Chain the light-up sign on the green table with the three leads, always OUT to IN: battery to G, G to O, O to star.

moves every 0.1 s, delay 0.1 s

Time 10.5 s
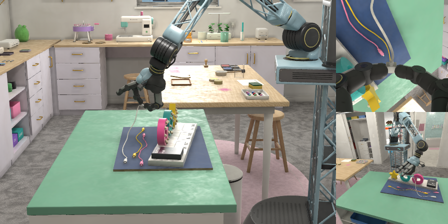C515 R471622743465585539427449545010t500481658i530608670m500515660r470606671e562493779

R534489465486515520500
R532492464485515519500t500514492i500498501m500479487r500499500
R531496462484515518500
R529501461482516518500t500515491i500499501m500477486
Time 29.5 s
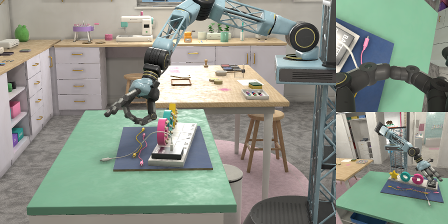C515 R464627694470577443415451478000t500488658i530592677m500505656r470597676e531525827

R496505500500509496500t500506493i500509496m500494495r500507496
R493508500500517493500t500494498i500523489m500509501r500517491
R491512500500525490500t500488500i500525486m500518504r500524485
R489515501500529489500i500518489r500518487
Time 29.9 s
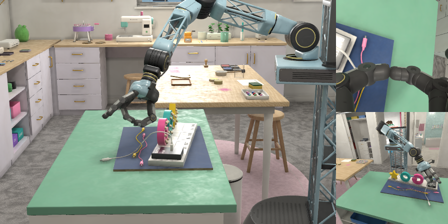C515 R462630694467579448410457492000t500485657i530603672m500508655r470607671e532523822

R488515501499532490500t500493501i500515489e512486455
R487515500498533491500m500503501r500507495e513489453
R487513500498533493500t500500501i500508494m500500501r500506495e514491453
R487513501497532495500t500501501i500505496e514495455
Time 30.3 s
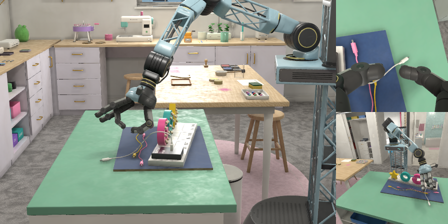C515 R457636694459583462410471533022t500476657i530621660m500522659r470618663e537518806

R487512501496531497500t500501500m500499500r500506495e515496456
R487509501495531499500t500501500m500499500
R488508501494530501500m500499500
R487508502494529503500t500501500m500499500
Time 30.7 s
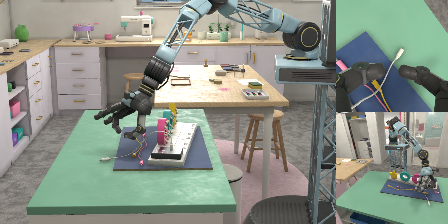C515 R451641695449583477435479573020t500477658i530624657m500521660r470625657e543517787

R487511502493528504500m500499500
R485515501492528505500t500501500m500499500
R487519501493523505500t500501500m500499500
R489521500494517505500
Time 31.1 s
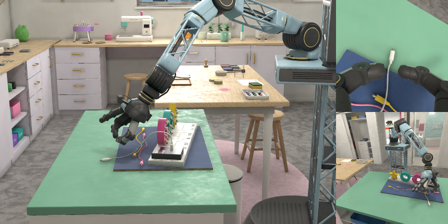C515 R445647696439578489466486593018t500478658i530624657m500520660r470625657e548523773

R492521501497510504500
R495520500
R497514500500501501500
hold
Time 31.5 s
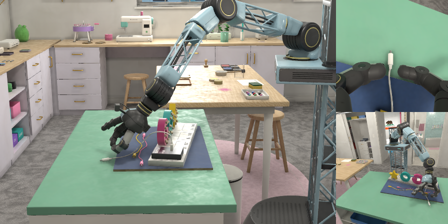C515 R442654696436576493475488596018t500478658i530624657m500519660r470625657e548529769

hold
R500499500
hold
R500501500
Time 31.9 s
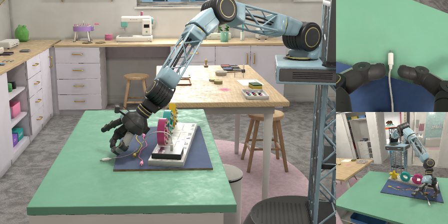C515 R442655696435576493475488596018t500478658i530624657m500519660r470625657e548530768

R498505500500500498500
R495510500500499496500
R492515501500499495500
R491516502500499495500
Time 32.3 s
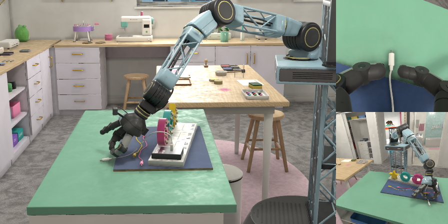C515 R440658696439579493474489596018t500478658i530624657m500519660r470625657e545535771

R493515500500499496500
R494513500
R496509499
R497505499500500500500
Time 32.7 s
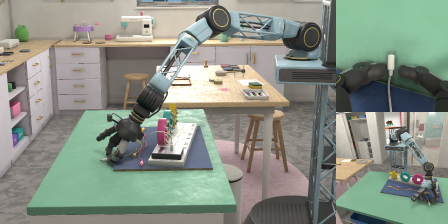C515 R438664696442581492473489596018t500478658i530624657m500519660r470625657e543543772

hold
hold
hold
Rt500503500m500496500
Rt500505500m500495500
